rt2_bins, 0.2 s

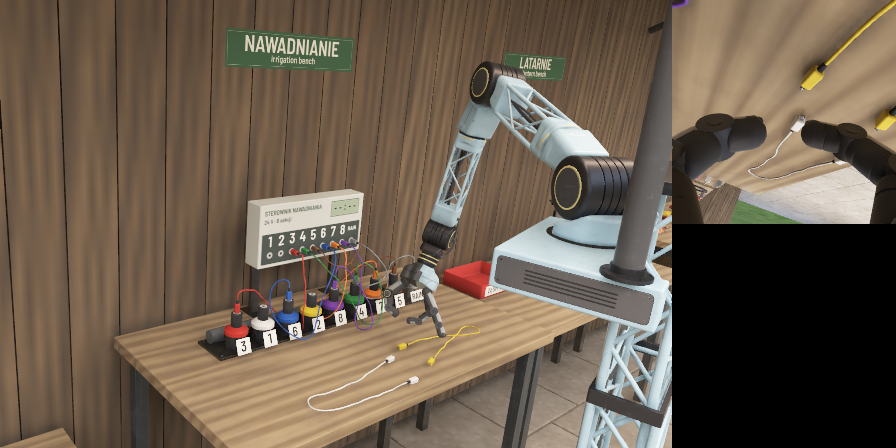R 564 -198 88, 10 44 -89, -96 -20 -21, 26, tips 0 -26 158, 30 124 158, 0 24 160, -30 125 157. Camera -219 1373 868, 53 -80 -28, -82 -57 8

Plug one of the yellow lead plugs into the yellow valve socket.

0 120 128 113 135 153 91 211 128 128 128 128 128 128 128 128 128 128 128 128
